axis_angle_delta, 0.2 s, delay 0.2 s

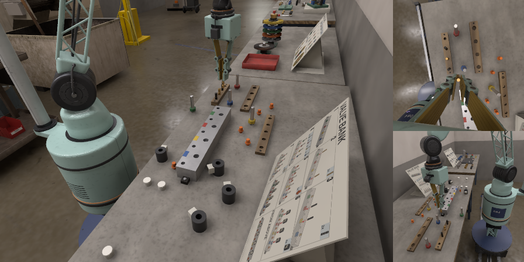R 439 -418 163, 3 1 -100, -26 -97 -1, 11. Base. Camera -502 -730 582, 73 36 -59, 40 -92 -7

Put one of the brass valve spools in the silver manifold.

position: -11.2 -3.0 -1.1; rotation: -0.16 0.99 -0.06 1.6; gripper: 0.0
base: 0.0 0.0 0.0
